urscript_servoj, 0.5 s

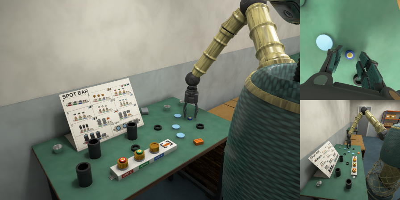R joints 152 43 -20 118 -58 -30 84, 528 -567 841, -1 -1 -100, -95 -32 1, 50. Torso joints 618. Base. Camera 111 634 1496, 47 -78 -41, -86 -51 0
servoj([2.6616, 0.7561, -0.3428, 2.0557, -1.0124, -0.5311, 1.4679])
rq_move(142)
set_torso([0.618])
set_base([0.000, 0.000, 0.0000])

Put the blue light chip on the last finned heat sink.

servoj([2.6173, 0.7549, -0.3348, 2.0545, -1.0420, -0.4879, 1.5007])
rq_move(205)
set_base([0.000, 0.000, -0.0002])
